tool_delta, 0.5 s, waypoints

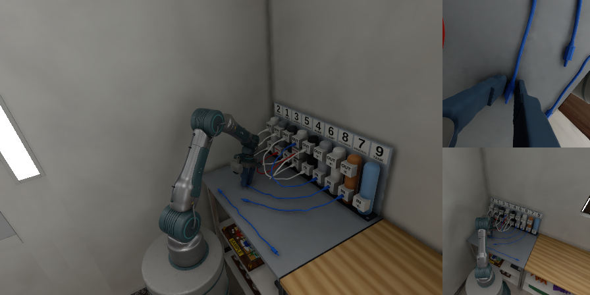R 13 852 1122, -22 95 -21, -69 -31 -66, 21. Base. Camera 867, -6 48 88, 99 13 0

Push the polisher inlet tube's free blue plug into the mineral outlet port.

R500500503501500500496 B500500500
